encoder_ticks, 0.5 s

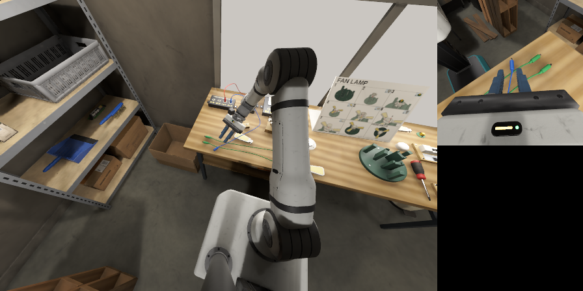R joints -21 47 101 38 72 26, 426 283 63, -65 38 -66, 51 86 -1, 26. Torso joints 470. Base. Camera -10 171 707, 51 16 -85, 30 -95 0
1806,2586,3193,2484,2865,2349,26,470,0,0,2048

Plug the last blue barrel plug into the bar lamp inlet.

1776,2594,3232,2525,2814,2339,17,470,0,0,2048
